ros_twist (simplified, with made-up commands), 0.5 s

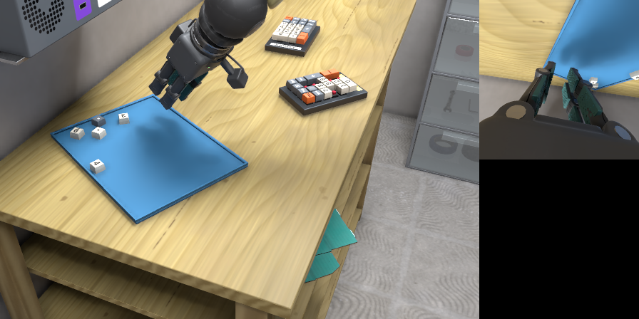R 860 -431 77, 56 -26 -79, 42 91 0, 25. Camera 555 317 539, 19 -77 -61, -97 -25 1

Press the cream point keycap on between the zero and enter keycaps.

twist: {linear: {x: 0.195, y: 0.115, z: -0.033}, angular: {x: -0.03, y: -0.05, z: 0.35}}
gripper: {position: 0.025}
